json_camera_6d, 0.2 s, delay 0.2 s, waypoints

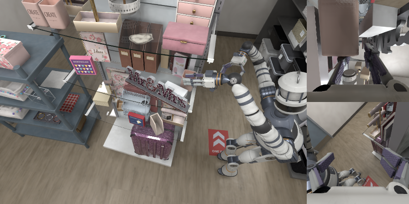R 534 -185 1164, -49 87 6, -55 -37 75, 120. L 188 -129 913, -87 -9 48, -37 76 -54, 36. Camera 1972, 0 -58 -81
{"right": {"position": [0.534, -0.185, 1.164], "rotation": [-0.674, -0.330, -0.661, -0.554, -0.366, 0.748], "gripper": 0.120}, "left": {"position": [0.188, -0.129, 0.913], "rotation": [0.315, 0.645, 0.696, -0.370, 0.759, -0.536], "gripper": 0.036}}

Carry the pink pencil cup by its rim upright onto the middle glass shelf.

{"right": {"position": [0.534, -0.185, 1.164], "rotation": [-0.677, -0.328, -0.659, -0.550, -0.369, 0.749], "gripper": 0.120}, "left": {"position": [0.218, -0.136, 0.883], "rotation": [0.307, 0.649, 0.696, -0.372, 0.755, -0.540], "gripper": 0.036}}
